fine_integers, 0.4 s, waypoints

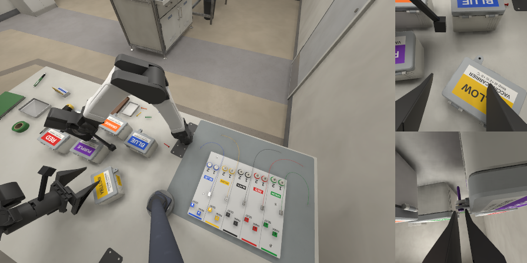R 447 -86 74, 78 8 -62, -13 99 -3, 12. L 270 37 108, -4 -70 -71, -98 18 -12, 75. Camera -130 -58 627, 22 -43 -88, -89 -46 0
44715,-8608,7380,-1660,22299,339,1217,26975,3725,10838,15626,-19697,7643,7500

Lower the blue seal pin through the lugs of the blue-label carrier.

44531,-8773,8077,-1631,22374,337,1217,26969,3721,10839,15624,-19699,7642,7500
